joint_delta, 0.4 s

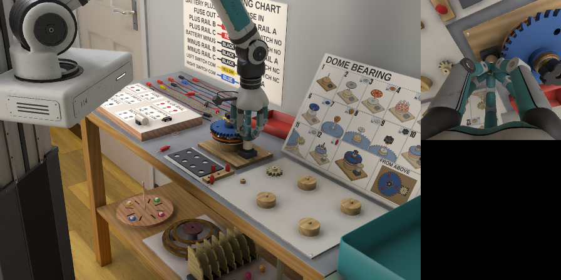R joints -46 50 99 3 30 -25, 431 399 70, -1 2 -100, 36 93 2, 11, tips 0 -14 146, 12 -4 144, 8 11 145, -8 11 146, -12 -4 146. Torso joints 815. Base. Camera 686 -938 682, -24 87 -42, 96 27 0

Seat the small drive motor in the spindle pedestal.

R497478504480524530503t500499500i506499502m503503501r499501500l498499500 B500500500
